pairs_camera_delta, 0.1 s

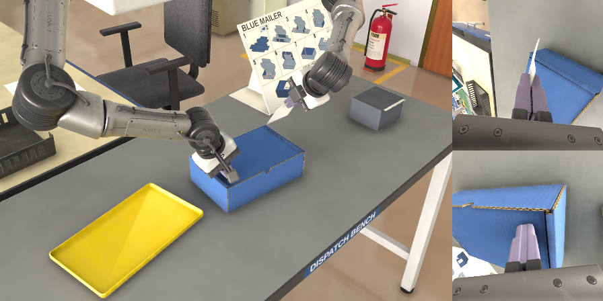R 3 54 1196, 35 59 72, -73 66 -19, 0. L 174 -129 1269, -38 29 88, 46 88 -10, 0. Base. Camera 1648, -2 -81 -58

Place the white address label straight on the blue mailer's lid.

R: position x=+0 y=+2 z=+3 rotation rx=-0.1 ry=-0.1 rz=+0.1 | L: position x=-46 y=+17 z=-23 rotation rx=+0.8 ry=-0.5 rz=+0.6 grip=+1 | base forward=+0 left=+0 turn_left=+0.0
